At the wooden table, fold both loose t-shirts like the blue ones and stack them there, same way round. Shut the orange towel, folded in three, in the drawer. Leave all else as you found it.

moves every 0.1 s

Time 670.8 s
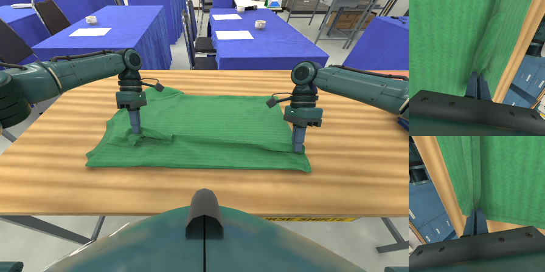C548 R568599330500585447500553585003e609542296 L443600346500585447500447415004e410539309 E500548

R500500502500500500511e499496501 L500499502
R500499502e499494501 L500499502
R500499502500500500507e499495501 L500499502500500500506
R500499502e498498502 L500499502
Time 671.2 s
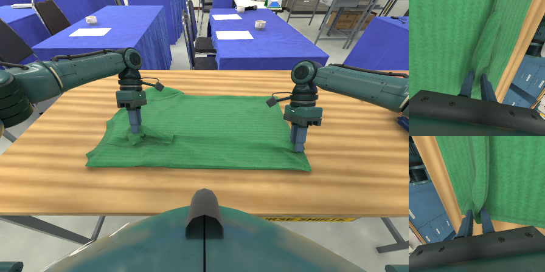C548 R568599331500585447500553585021e608540297 L443600347500585447500447415020e411539310 E500548

R500499502e498499502 L500499503
Re499500501
hold
hold
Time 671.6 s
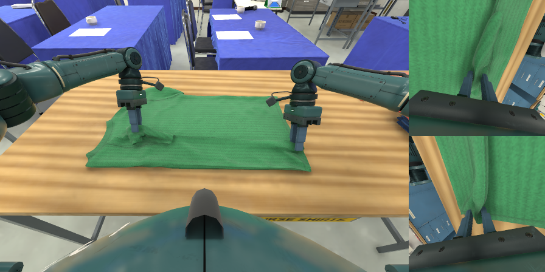C548 R568599332500585447500553585021e608540297 L443600348500585447500447415020e412539310 E500548

hold
R500499507503500500500 L500498506505500500500
R500498514507500500500 L500496511510500500503
R499495515509500500500e501498500 L500494512511500500500e491488496
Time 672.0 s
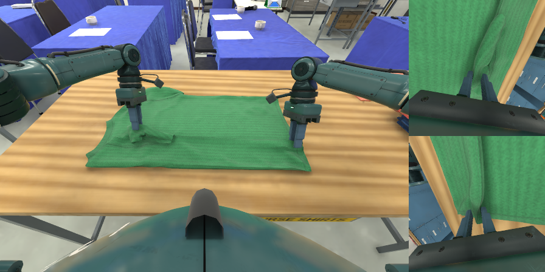C548 R568598335500588453500547588021e608540297 L443599351500589455500455411023e410538309 E500548

R499494514509500500504e503493497 L500494511511500500504
R500494513509500500500e504491496 L500493509510500500500
R500493511509500500500 L500491508509500500500
R500491510509500500500 L500489508508500500500
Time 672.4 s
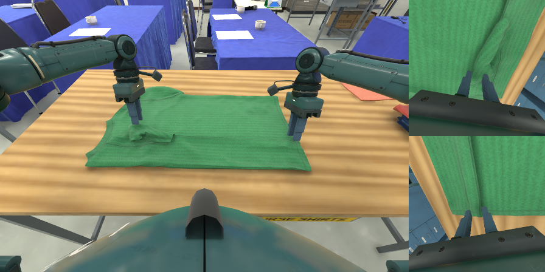C548 R568594341500594465500535594025e609537296 L443595355500595469500469405024e407533307 E500548

R500489509510500500504 L500487507507500500504
R500487508510500500500 L500486505507500500500
R500487507509500500500 L500486504507500500500
R501492504 L500492502505500500500
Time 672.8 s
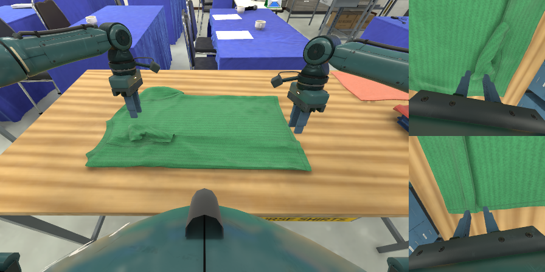C548 R568589344500598479500521598029e611534294 L443589357500598479500479402028e404529306 E500548

hold
L500500501
hold
R500499502501500500503 L499498500500500500503
